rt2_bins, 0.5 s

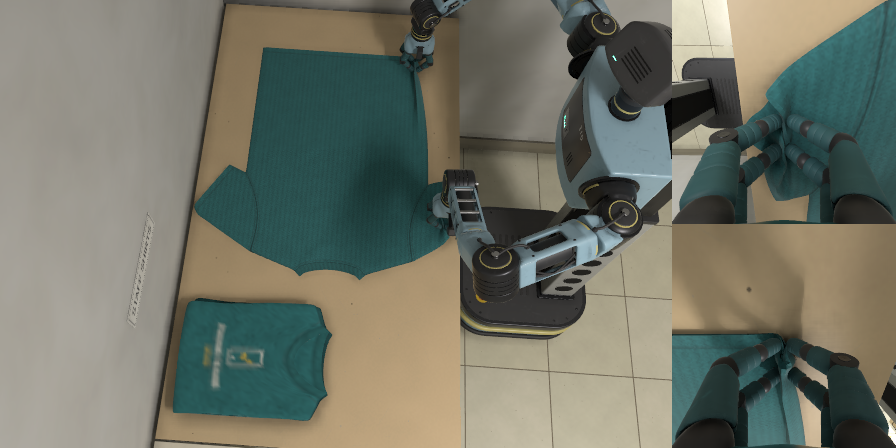R 448 -397 14, 1 0 -100, -100 0 -1, 4, tips 19 -10 129, 19 10 129, -19 11 130, -19 -9 129. L 363 97 14, 1 0 -100, 100 0 1, 4, tips 18 10 129, 19 -9 129, -19 -9 129, -19 9 129. Base. Camera 623 810 1651, 1 -38 -92, -100 -7 1

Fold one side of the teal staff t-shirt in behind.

0 128 128 130 128 128 128 255 128 145 119 128 104 112 128 104 111 128 152 111 127 128 130 128 128 128 255 128 109 118 128 154 111 128 154 111 128 102 111 128 128 128
